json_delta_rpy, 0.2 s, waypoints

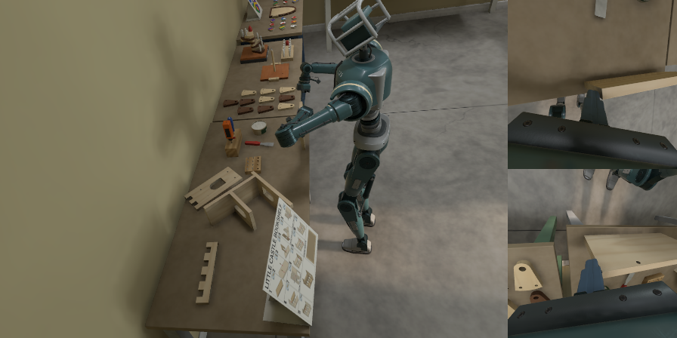R 414 -253 128, 9 34 -94, -51 82 25, 0. L 334 67 127, 24 -25 -94, -7 -97 24, 0. Base. Camera -155 1554 1386, 36 -64 -68, -92 -34 -17

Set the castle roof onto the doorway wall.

{"right": {"position": {"x": -10.8, "y": 0.3, "z": -4.0}, "rotation": {"roll": 1.1, "pitch": -3.4, "yaw": 0.5}}, "left": {"position": {"x": -10.6, "y": -6.0, "z": -4.0}, "rotation": {"roll": 0.9, "pitch": -4.3, "yaw": -0.2}}, "base": {"forward": 0.0, "left": 0.1, "turn_left": 0.0}}
